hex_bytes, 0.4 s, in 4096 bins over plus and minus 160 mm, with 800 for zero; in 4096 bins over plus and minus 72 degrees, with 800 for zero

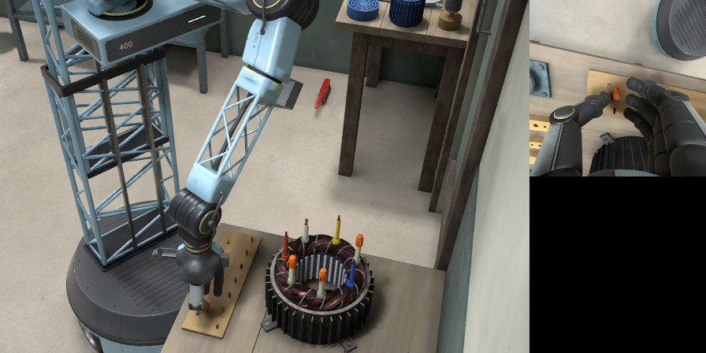R -137 1282 975, 0 100 0, 13 0 99, 25, tips 0 -25 176, 30 23 178, 0 24 178, -30 23 178. Base. Camera 2140, 0 68 73, 100 -1 0

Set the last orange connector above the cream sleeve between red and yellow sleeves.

7F97FA883800800800EDE8008598008007A48058007A48028007A0802800800800
